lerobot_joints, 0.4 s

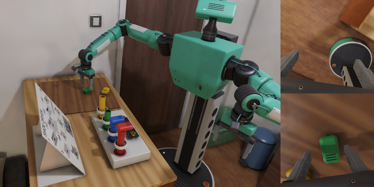R joints 60 93 -81 102 87 -70 -2, 413 -610 78, -2 0 -100, 20 -98 -1, 66. L joints 59 73 -42 121 92 -110 45, 453 397 280, 0 0 -100, 0 -100 0, 110. Torso joints 676. Base. Camera 1187 580 833, -65 -58 -49, -71 70 11
{"right_j1.pos": 59.8, "right_j2.pos": 93.0, "right_j3.pos": -80.7, "right_j4.pos": 102.2, "right_j5.pos": 87.3, "right_j6.pos": -70.3, "right_j7.pos": -1.9, "right_grip.pos": 60, "left_j1.pos": 59.3, "left_j2.pos": 72.5, "left_j3.pos": -42.2, "left_j4.pos": 121.0, "left_j5.pos": 91.6, "left_j6.pos": -110.4, "left_j7.pos": 44.9, "left_grip.pos": 100, "t1.pos": 676.0, "forward.pos": 0.0, "left.pos": 0.0, "turn_left.pos": 0.0}

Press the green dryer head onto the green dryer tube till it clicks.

{"right_j1.pos": 56.8, "right_j2.pos": 90.6, "right_j3.pos": -82.8, "right_j4.pos": 99.3, "right_j5.pos": 86.2, "right_j6.pos": -65.4, "right_j7.pos": -2.6, "right_grip.pos": 60, "left_j1.pos": 59.3, "left_j2.pos": 72.6, "left_j3.pos": -42.2, "left_j4.pos": 121.0, "left_j5.pos": 91.7, "left_j6.pos": -110.4, "left_j7.pos": 44.9, "left_grip.pos": 100, "t1.pos": 676.0, "forward.pos": -0.1, "left.pos": 0.0, "turn_left.pos": 0.0}
